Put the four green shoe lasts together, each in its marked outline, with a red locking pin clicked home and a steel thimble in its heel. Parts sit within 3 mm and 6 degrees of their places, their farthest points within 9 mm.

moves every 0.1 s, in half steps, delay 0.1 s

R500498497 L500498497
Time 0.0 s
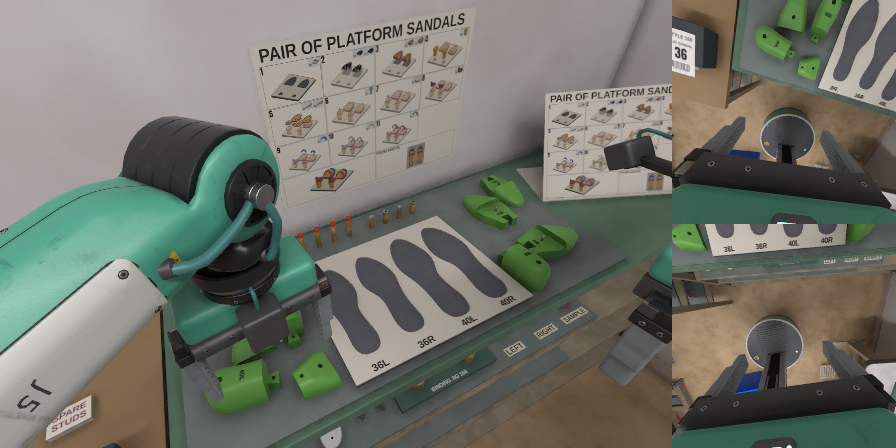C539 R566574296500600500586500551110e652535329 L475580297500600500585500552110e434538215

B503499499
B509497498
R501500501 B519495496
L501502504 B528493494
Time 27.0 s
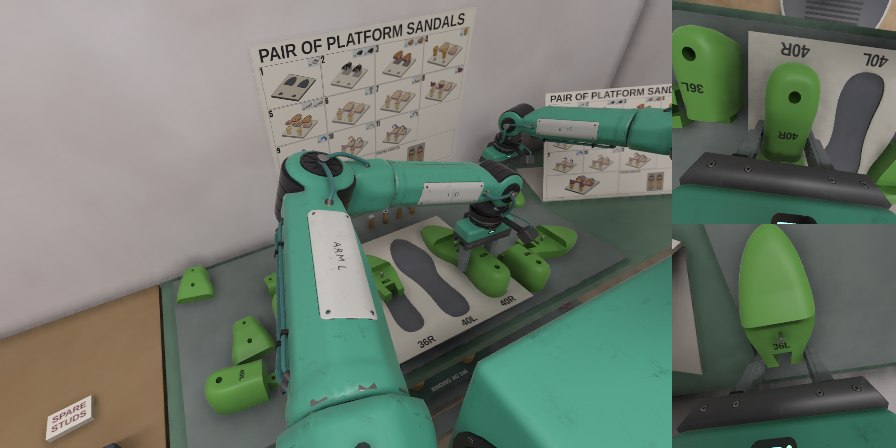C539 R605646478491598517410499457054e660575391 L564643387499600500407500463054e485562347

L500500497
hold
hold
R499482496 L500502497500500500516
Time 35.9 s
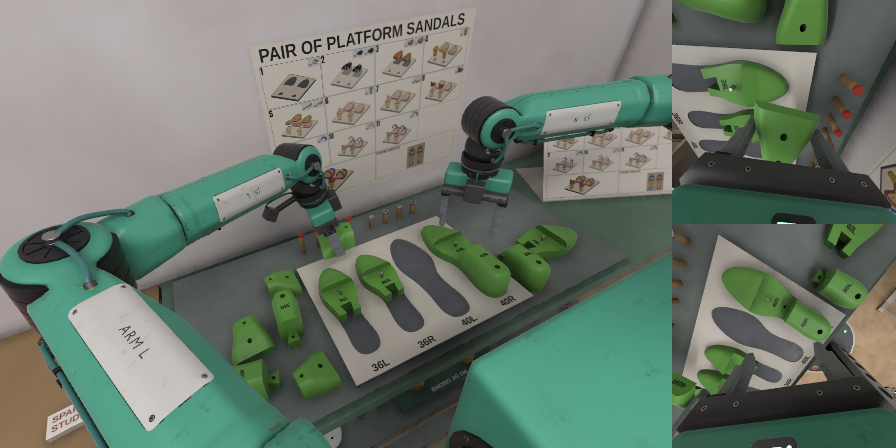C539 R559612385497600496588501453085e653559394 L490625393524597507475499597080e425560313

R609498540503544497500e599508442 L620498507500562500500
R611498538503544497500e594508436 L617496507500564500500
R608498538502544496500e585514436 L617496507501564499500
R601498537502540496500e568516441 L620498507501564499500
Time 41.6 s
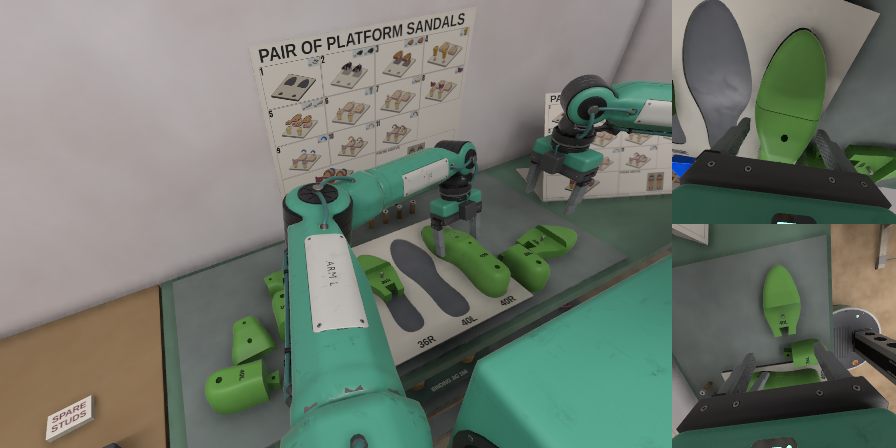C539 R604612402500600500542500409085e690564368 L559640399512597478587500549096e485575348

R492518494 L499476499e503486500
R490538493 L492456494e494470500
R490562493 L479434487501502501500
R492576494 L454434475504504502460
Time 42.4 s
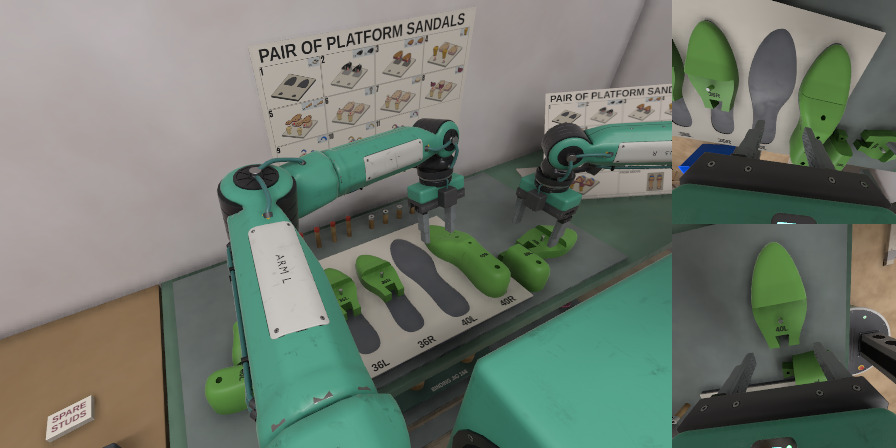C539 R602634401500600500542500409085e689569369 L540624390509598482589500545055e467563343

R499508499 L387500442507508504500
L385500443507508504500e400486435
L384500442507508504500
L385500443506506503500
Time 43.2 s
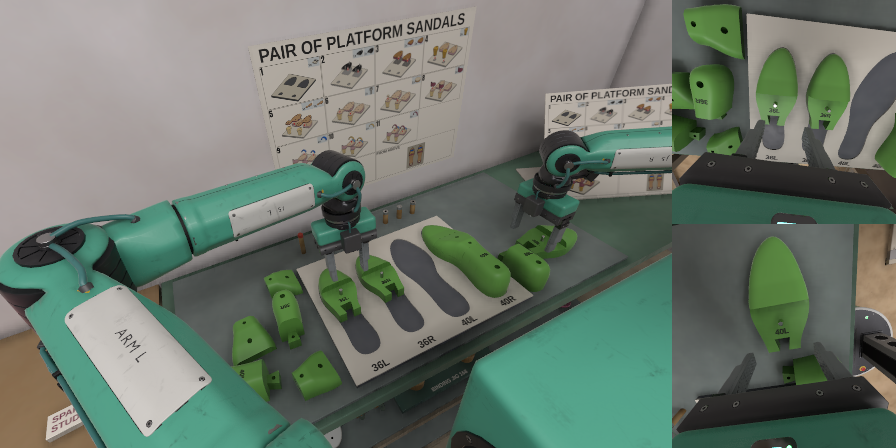C539 R602637401500600500542500409085e689570369 L491624366503600494594499535055e423560310

Re498498504 L387498445507508504500e439498392
L399498449506506503500
L418498457506504503500
L444508470503504503500
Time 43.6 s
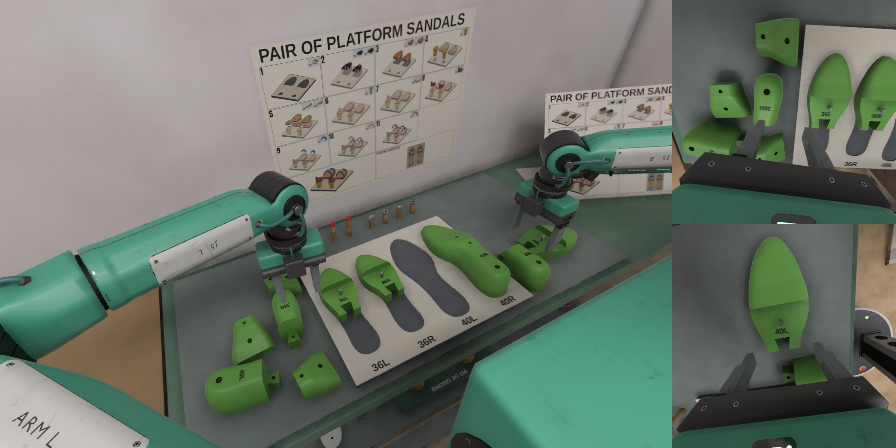C539 R602637401500600500542500409085e689569369 L469624354501600499595499530055e410559287

L471520487501502501500
L490528496
L499532499
L500526497
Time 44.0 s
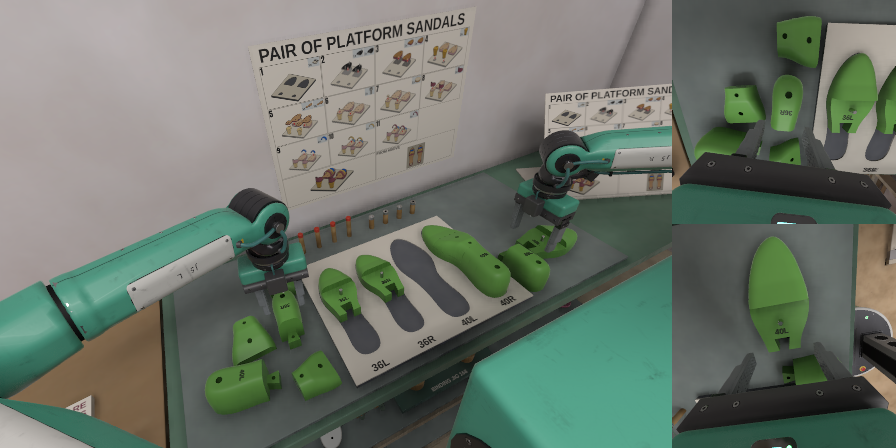C539 R602637401500600500542500409085e689569369 L463629351500600500596500529055e406562278

hold
hold
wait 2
R501498499 L501500499
hold
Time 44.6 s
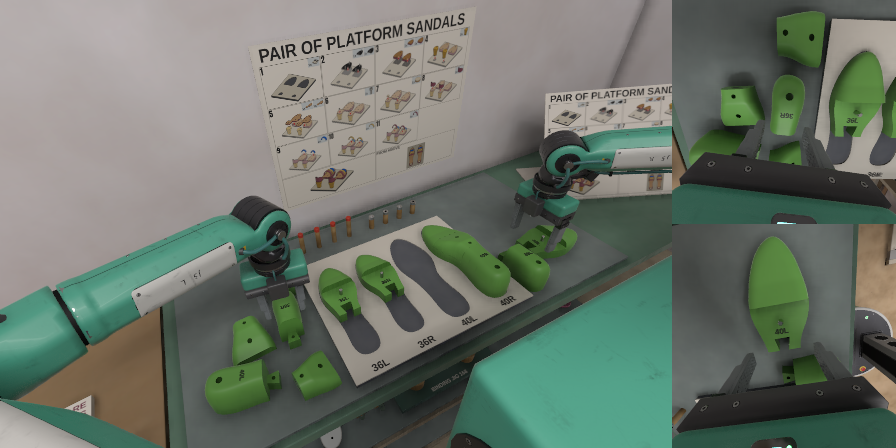C539 R602637401500600500542500409085e689569369 L463632351500600500596500529055e406564279

R501498499 L501500499
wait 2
L500498497
R500500497
R500506497 L502506496
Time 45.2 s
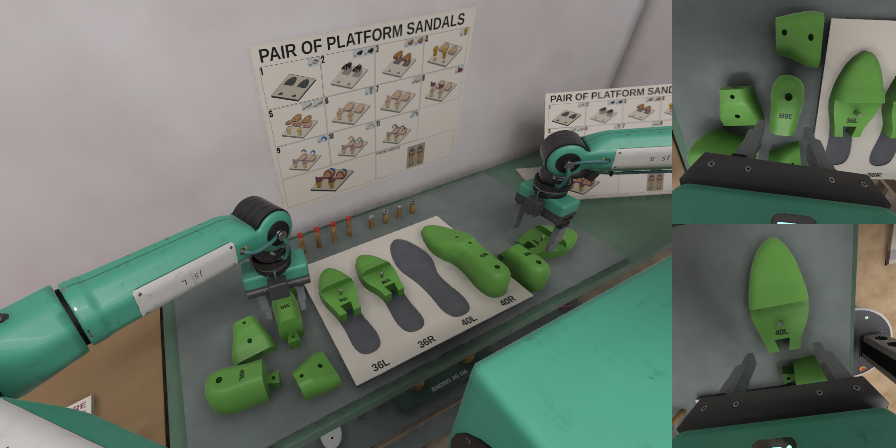C539 R602637401500600500542500409085e689569369 L463632351500600500596500529055e406564279

R501514499 L502514496
R500524500 L502524496
R500530500 L500530497
R500532497 L499536499e503508509
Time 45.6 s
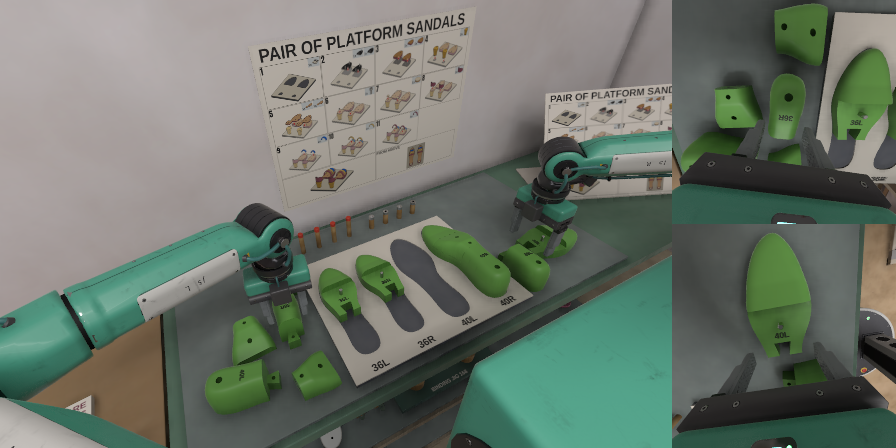C539 R602641401500600500542500409085e689570370 L463636351500600500596500529055e406565279

R500528497 L500538497e503508509
R500520497 L500534497e503516509
R501512499 L500526497
R499504499 L499518499
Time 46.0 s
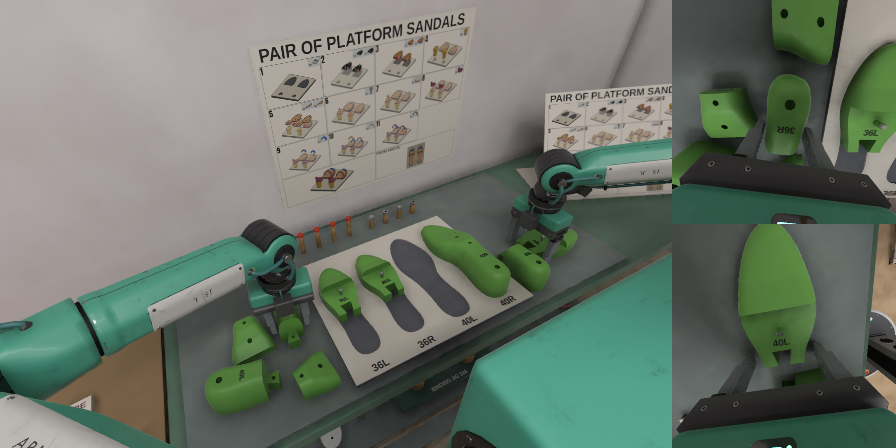C539 R602647401500600500542500409085e688571370 L463644351500600500596500529055e407568280

R500502497 L500512497
hold
hold
hold
R500498497500500500460 L499498499500500500460
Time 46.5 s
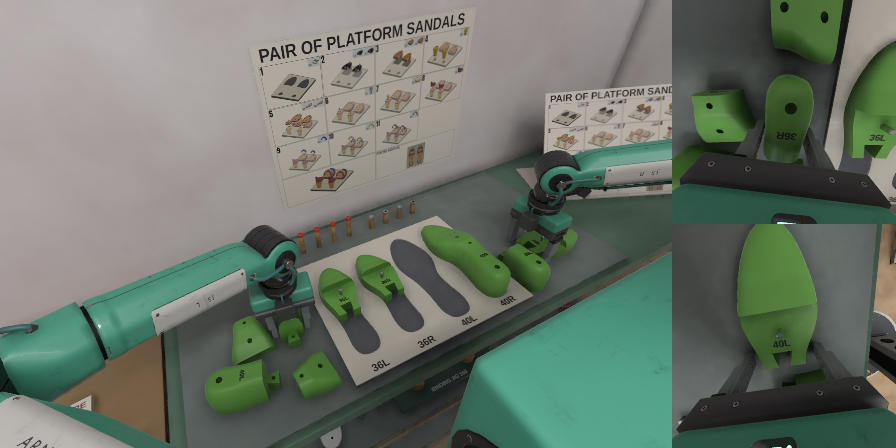C539 R602648401500600500542500409085e688571371 L463646351500600500596500529055e407570281

R500498497500500500460 L499498499500500500460
R499498499500500500460 L500500497500500500460
R499498499500500500460 L500500497500500500490
R500498497500500500490 L500500497500500500490
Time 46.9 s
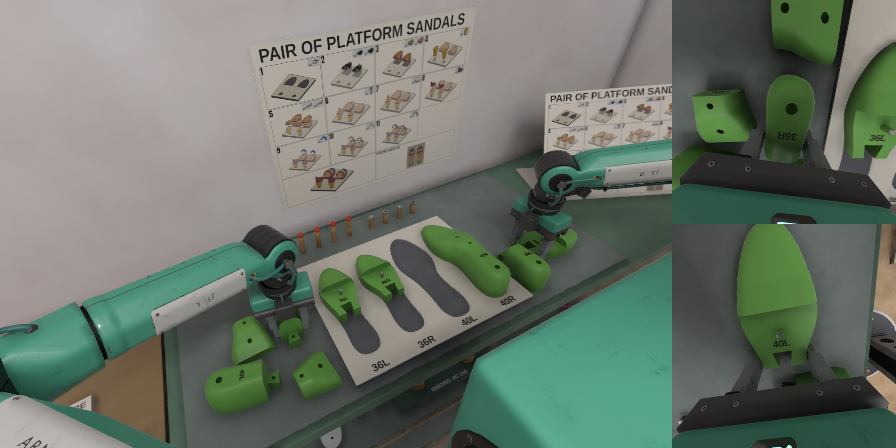C539 R602648401500600500542500409061e688571371 L463646351500600500596500529048e407570281

R500498497500500500490 L500500497500500500490
R500490497500500500490
R500478497
R499456499
R496432498501498499500
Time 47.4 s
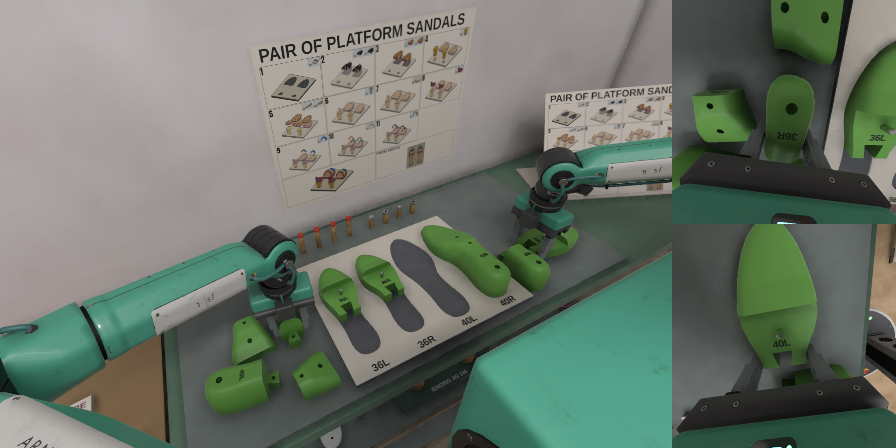C539 R602645401500600500542500409060e688571370 L463646351500600500596500529048e407570280

R482418495501488499500
R461416488501472499500
R433432478500452497500
R407456469500436497500e426480567
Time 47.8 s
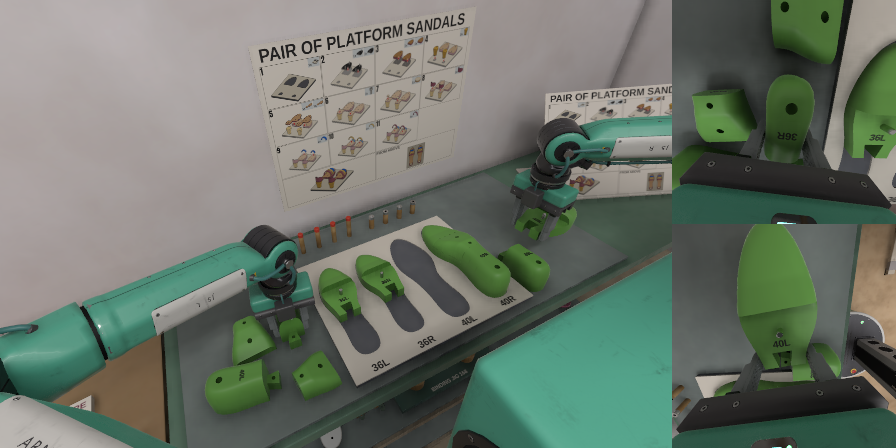C539 R596628399500600501555501417060e687567372 L463646351500600500596500529048e407570281

R392476465500426500500e405478574
R388490463500422500500e402484571
R386496465500420500500e391490568
R388498463500420500500e384494561
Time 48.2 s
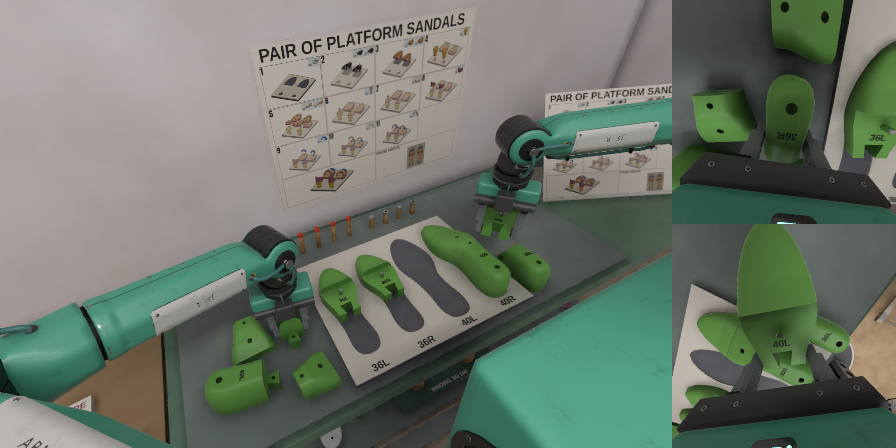C539 R573624392500600500592500460060e668563386 L463646351500600500596500529048e407570281

R388498463501420501500e383494551
R389498465501422501500
R402508466503430500500
R423526474503446500500
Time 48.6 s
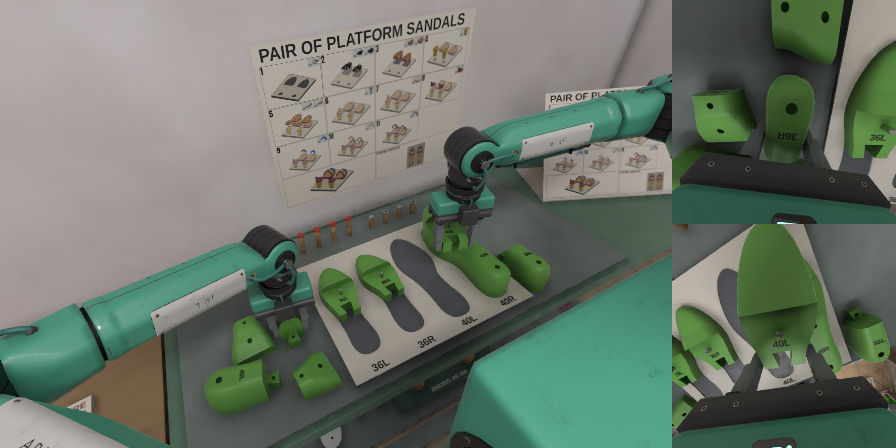C539 R548624384500600500598500520060e643562398 L463646351500600500596500529048e407570280

R451548483501466501500
R479566492501484501500
R496566498
R501546499501500501500
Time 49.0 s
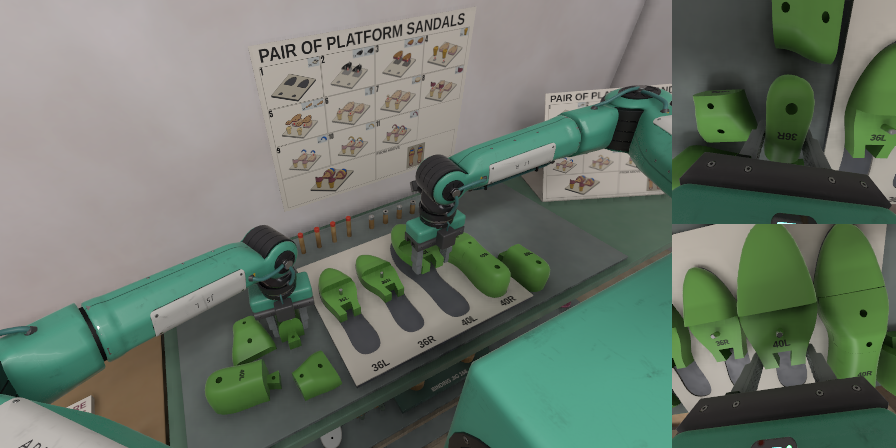C539 R538636381501600500591499542060e628568401 L463646351500600500596500529048e407570280

R503524500
R503508500
hold
R501496499501500501500
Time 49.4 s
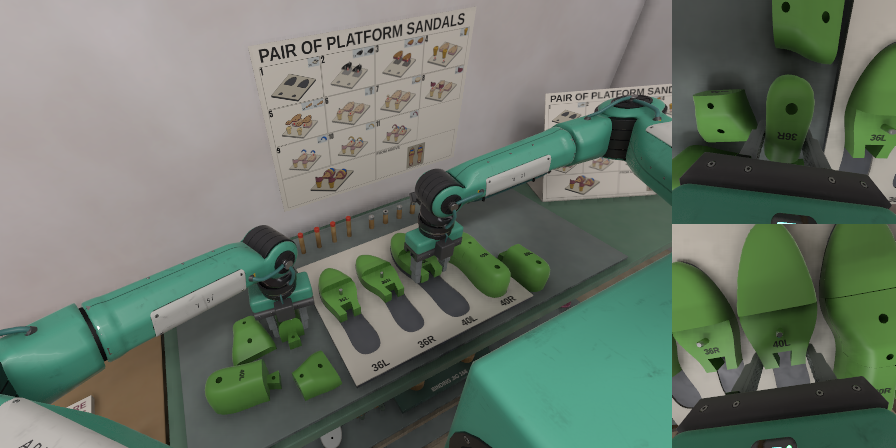C539 R539642381500600500591500542060e628572401 L463646351500600500596500529048e407570280

hold
R500500500
R500506500501502501500
R499510499
R500508497
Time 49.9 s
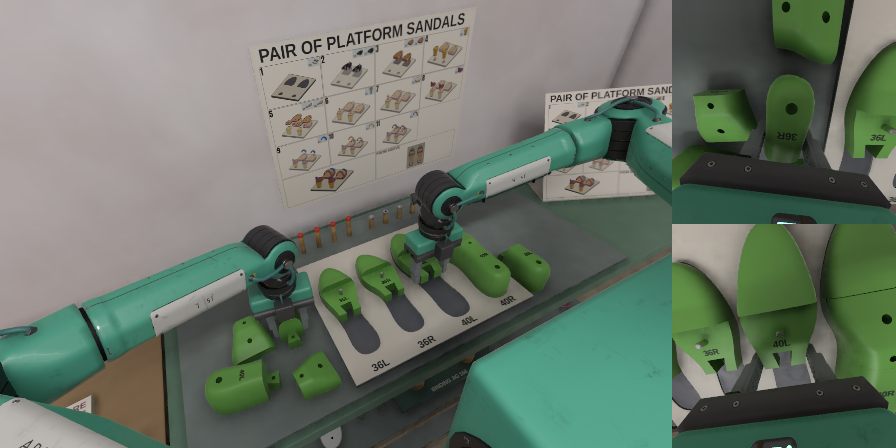C539 R538643381500600500591500541060e628572401 L463646351500600500596500529048e407570280

R501504499
R503502500
R503500500501500501500
R504500502
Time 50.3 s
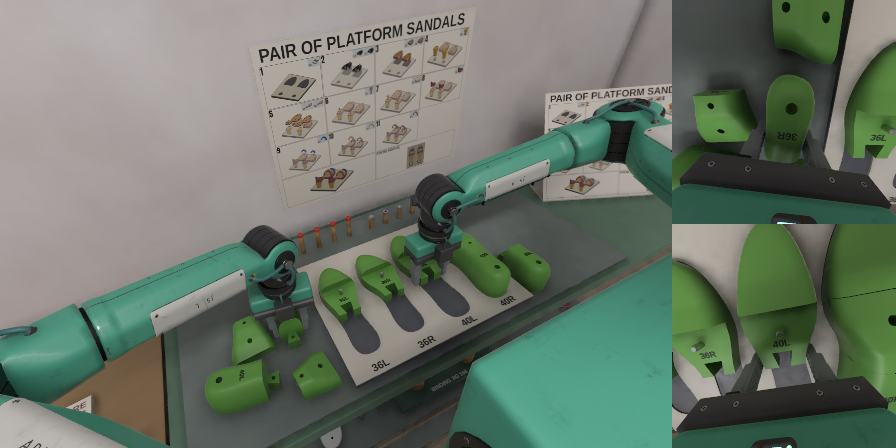C539 R538644381499600500591500541060e628573401 L463646351500600500596500529048e407570280

R503502500e500498500
R500502497e492496500
hold
hold
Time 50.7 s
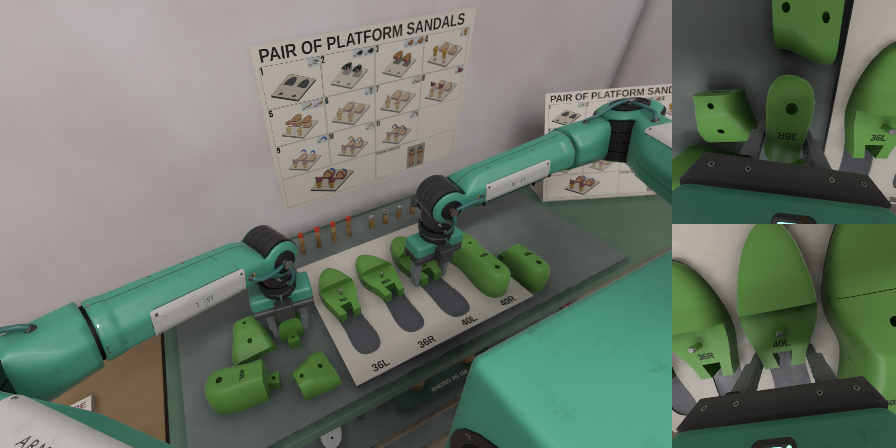C539 R539645381500600500591500541060e628573401 L463646351500600500596500529048e407569281

hold
R501502499500500500516
hold
hold
hold
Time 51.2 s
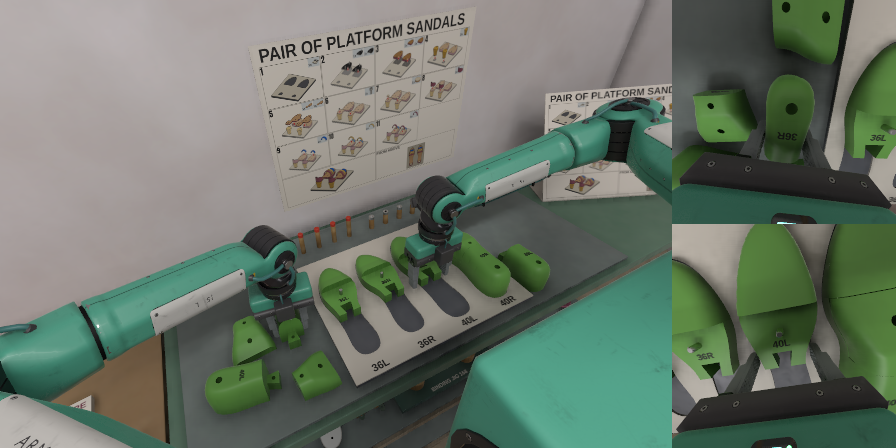C539 R539645381500600500591500541076e628573401 L463646351500600500596500529048e407569281

L506492500500496500500
L510480502500486500500
R501490499 L520456503500470500500
R501476499 L531434506501452501500
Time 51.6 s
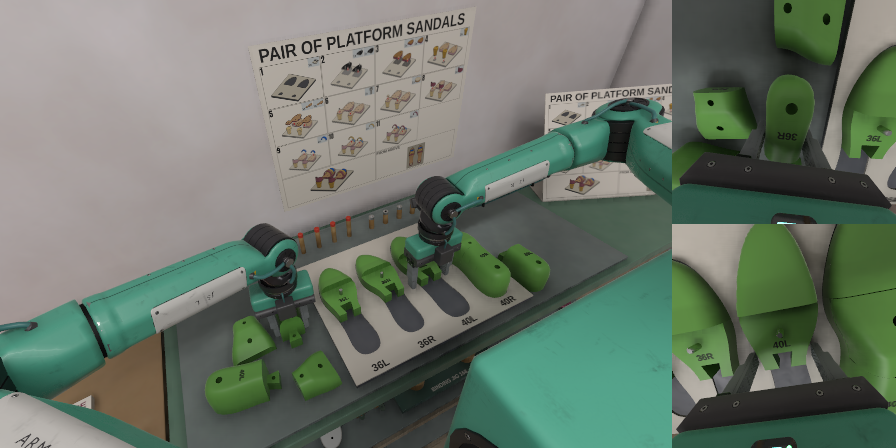C539 R538646381500600500591500541076e628573401 L464645351500600500594500534048e407569281

R497456506501506501500 L542430510501434501500
R487434515500514500500 L552448511501420499500
R469430532500530500460 L555470511501414499500e521488546
R448440552500552500460 L555486511500412500500e523488547
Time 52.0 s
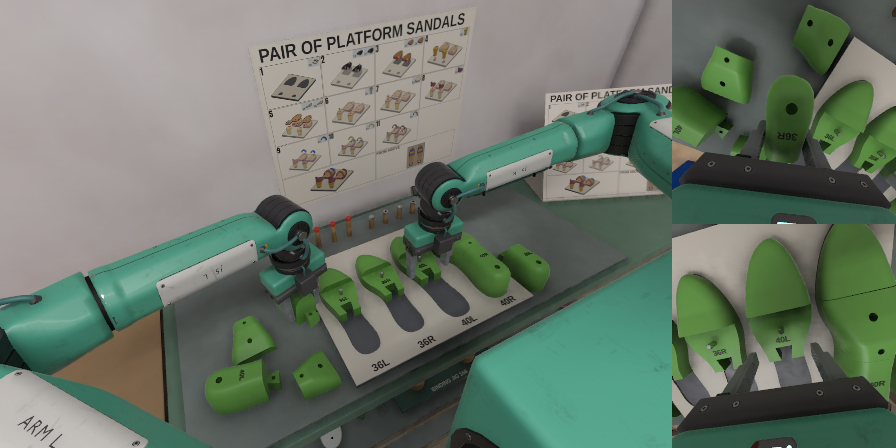C539 R537636383499600501593500536076e628569401 L472632353500600500568500573048e409564287

R430460572500568500460e438480504 L555496511500410500500
R421482583500578500476e425484502 L555496511500410500500
R419494586501582501500 L555496511500408500500
R417502584500584500500 L556500510500408500500
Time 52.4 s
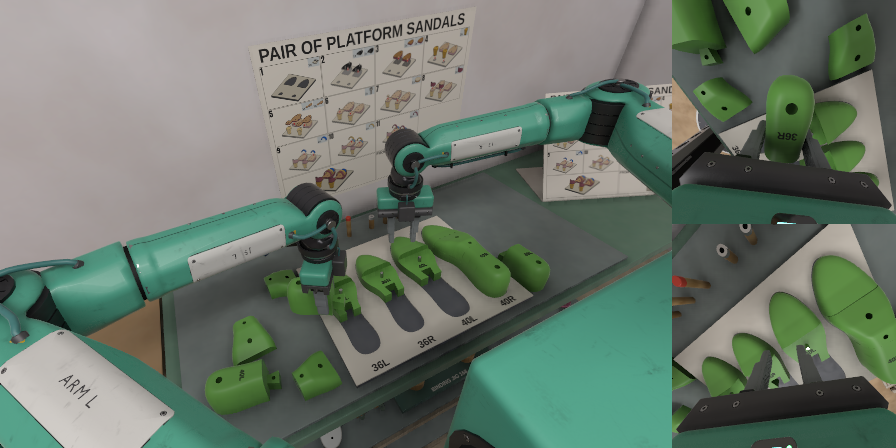C539 R523627398500600500599500489036e615564402 L484631356500600500507500600048e414562297

R416500586501584501500 L556496513503410500500
R419500583501582501500 L555498511501410501500
R427500575501572501500 L555498511500410500500
R442500561501558501500 L555496511500410500500
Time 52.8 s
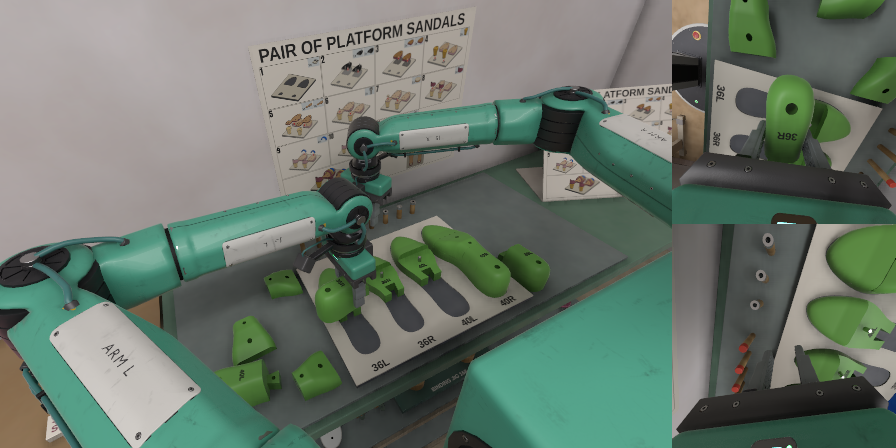C539 R504627416500600499573499432032e596566400 L496631359500600500441500581048e421563308

R464500540503540500500 L556496510500410500500
R484502518503520500500 L556496510500410500500
R496508507 L556496510501412501500
R501516501501502501500 L554496510501416501500e536496538
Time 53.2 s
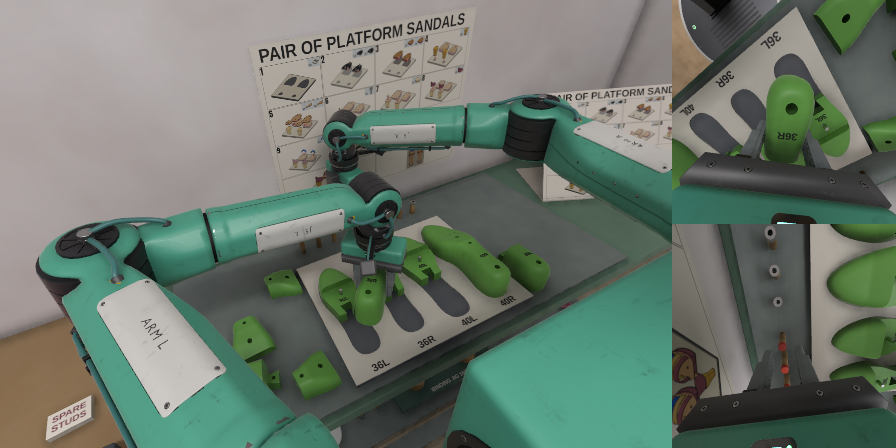C539 R495627426500600499548499412032e584567397 L508631362500600499403500526048e428563317

R501516499 L544498508500428500500e532494531
R501508499 L532498505499444499500
L521500502500464500500
L510504502500484500500
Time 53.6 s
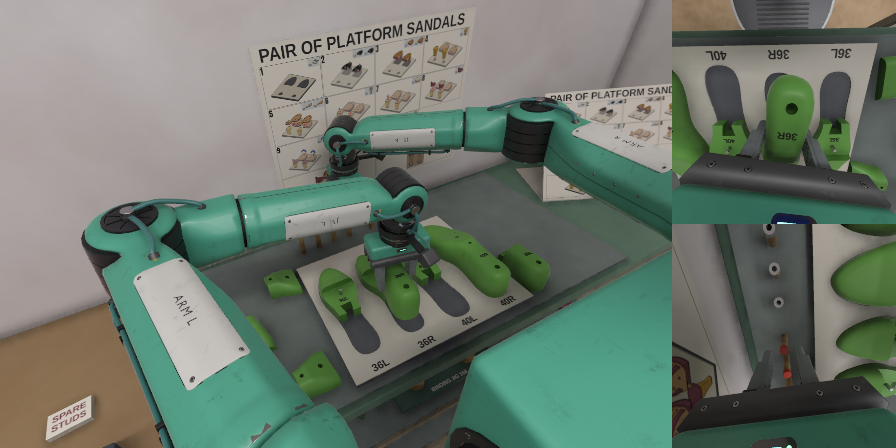C539 R495631426500600499547499412032e583568397 L517631364500600500404500472048e436563324

L504514499500494500500
L503520497
L501518499
hold
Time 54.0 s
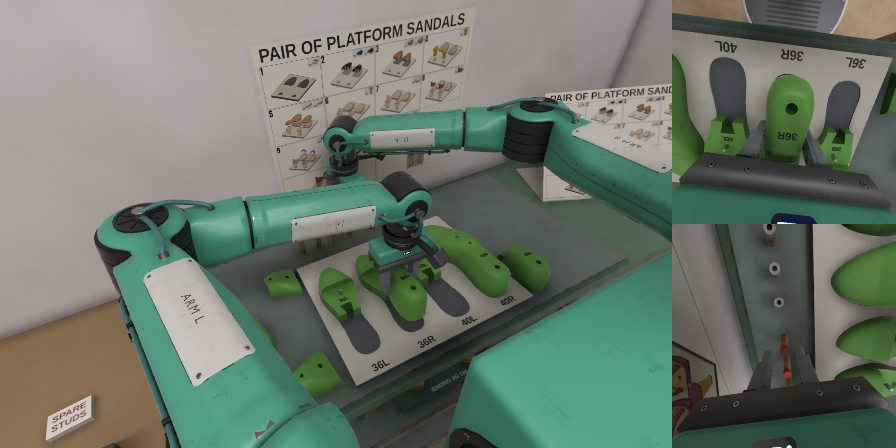C539 R495630426500600499547500412032e583568397 L519634364500600500407500464048e437564325

L500500497
hold
hold
R500502497 L503502500
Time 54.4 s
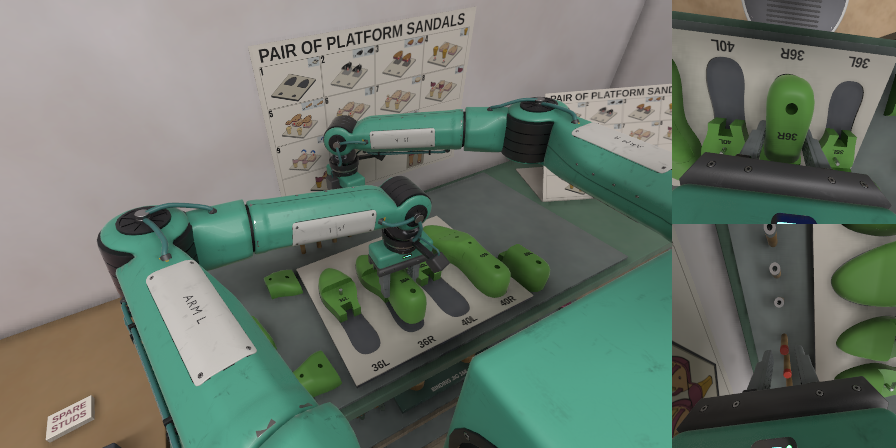C539 R495630426500600499547500412032e583568397 L519636365500600500407500464048e437565325

R500508497 L506508500
R500512497 L504510499
R501512499 L501506499
R500510497 L500502497499500499500
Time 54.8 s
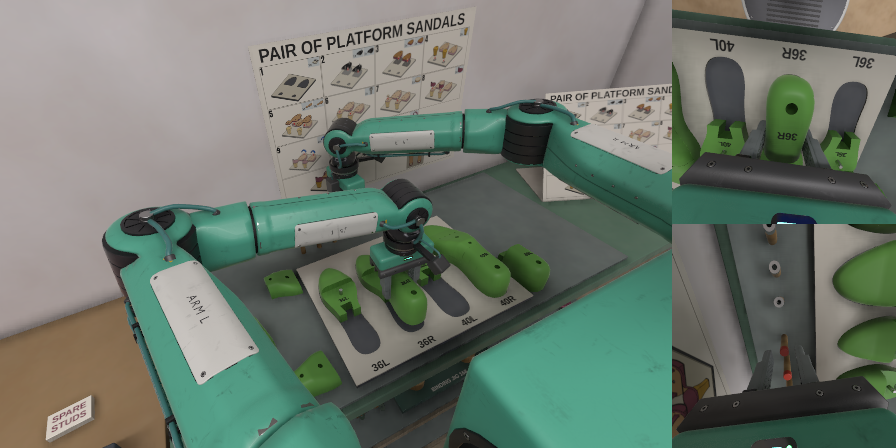C539 R495632426500600499547500412032e583569397 L519638365500600500407500464048e438566326

R500506497 L497502497
L496502496
L496504496
L500504497
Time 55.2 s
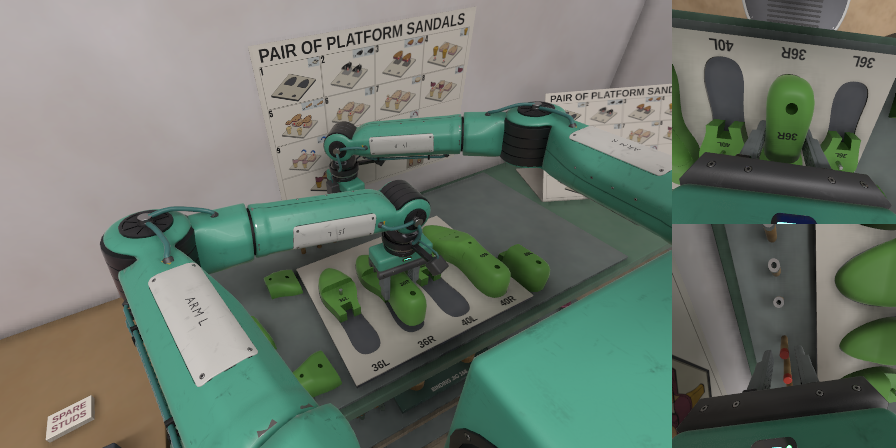C539 R495634426500600499547500412032e583570397 L519638365500600500407500464048e437567325

L503502500
L504502499
hold
hold
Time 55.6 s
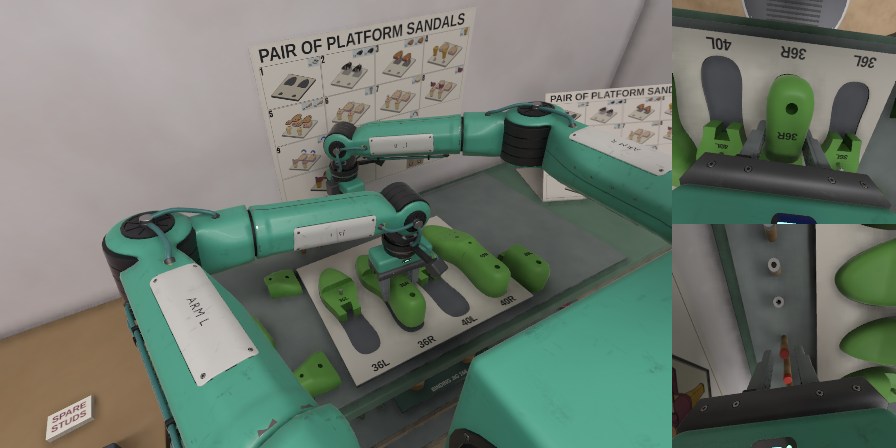C539 R494634426500600499547500412032e583570397 L519639365500600500407500464048e437567326

hold
R503498497 L501506499
R503498497500498500468 L500512500
L500518500500502500500
L500520500
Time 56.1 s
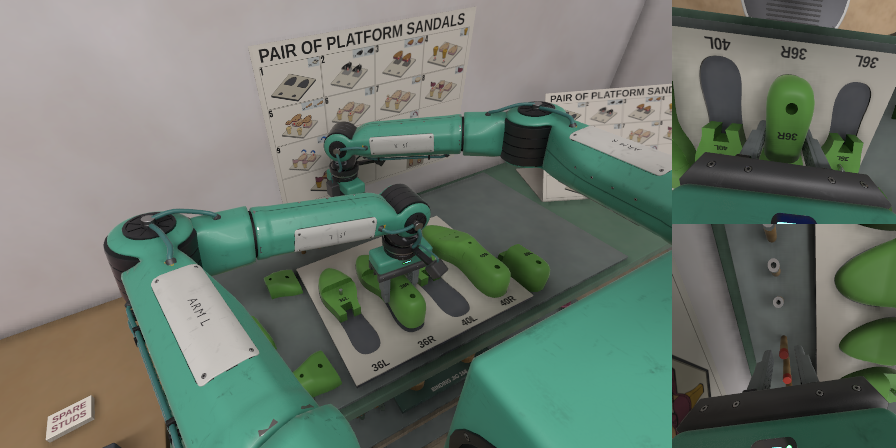C539 R495634426500600499548500412030e583570397 L519640365500600500407500464048e437568326

L500520500
L500520497
L500520497
L500518497
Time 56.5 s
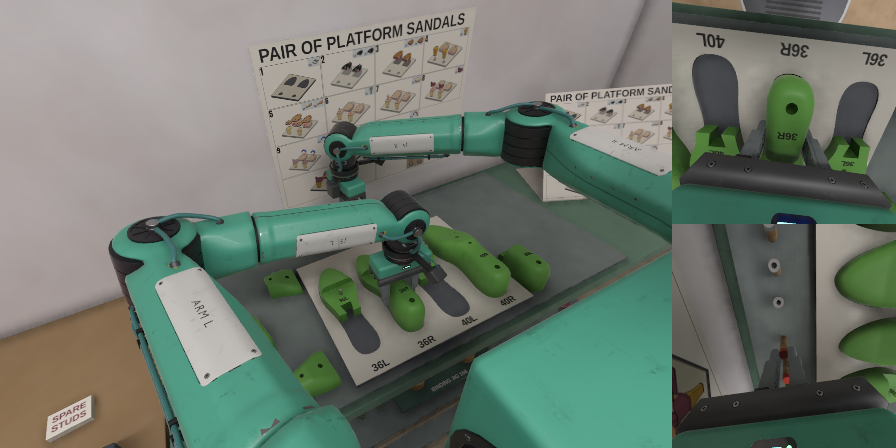C539 R495634426500600499548499412012e583570397 L519643365500600500406500465048e437570326

L500518497
hold
L500510497
L500502497
hold
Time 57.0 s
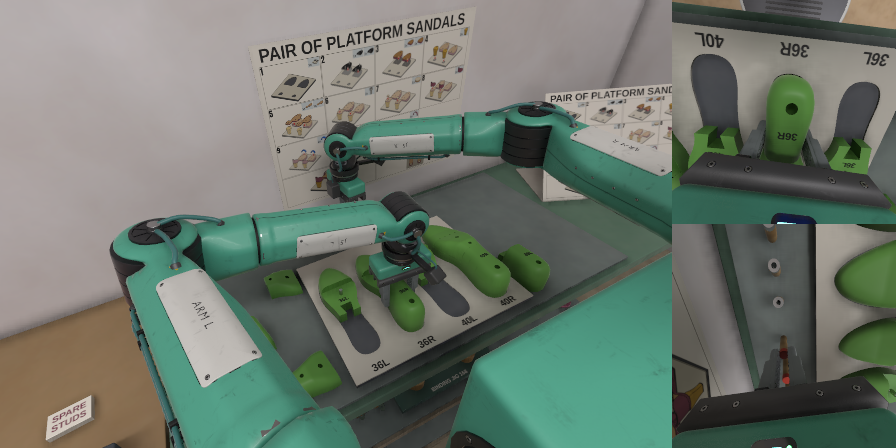C539 R495634426500600499548499412012e583570397 L519644365500600500406500465048e438570326

L500500497
hold
hold
R501488499 L500502497500500500516
R501470499
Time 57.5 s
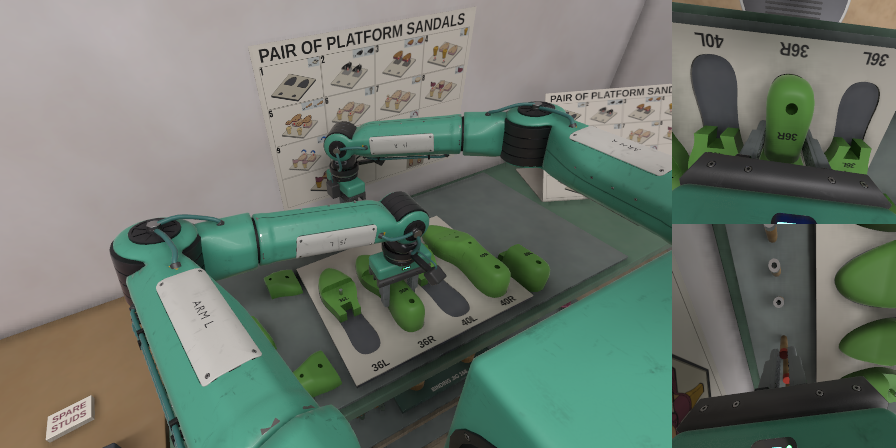C539 R495634426500600499548499412012e583570397 L519644365500600500406500465048e437570326

R500446497
R500426497 L501496499
R503420497 L501484499
R507428496 L501468499
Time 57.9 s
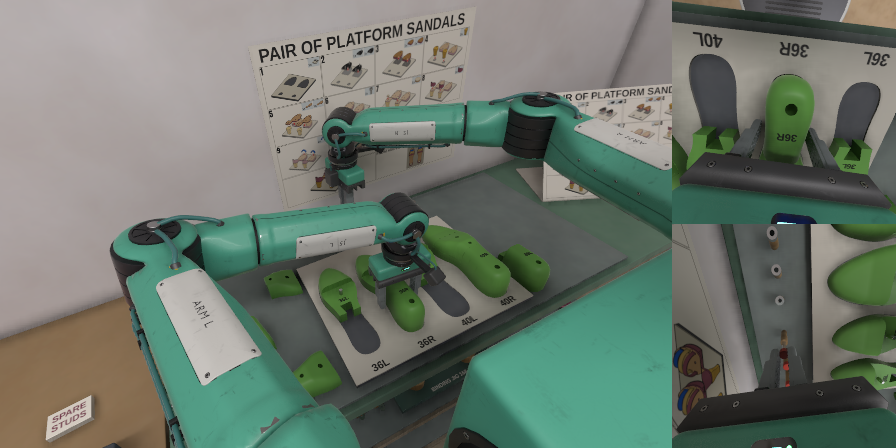C539 R494623426500600499548500412012e583564397 L519644365500600500406500465064e437570326

R524448488500502500500 L499446496
R546470479 L493432493500504500500
R572486465 L476434484500518500500
R592494454 L455448471499534501514
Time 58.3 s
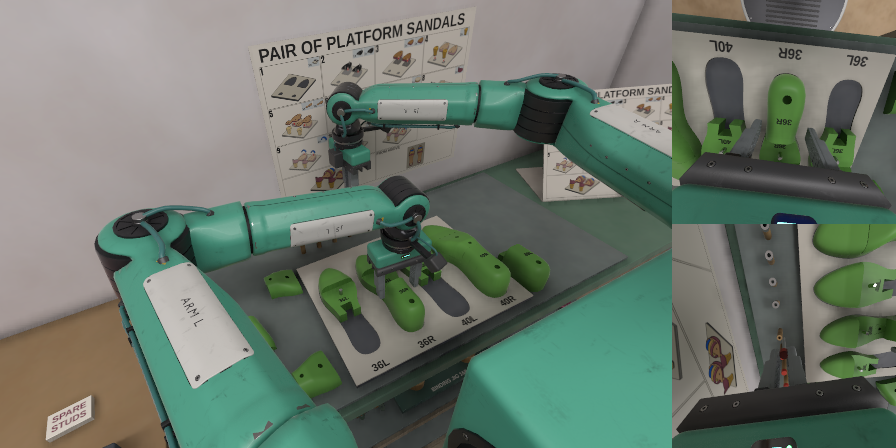C539 R500612424500600500548500412012e590558398 L518633364500600500406500466064e436565324

R602498447 L430470456499550501500e444480441
R605500445 L412490443500562500500
R605500445 L401498437500568500500
R606498446 L398500437500570500500
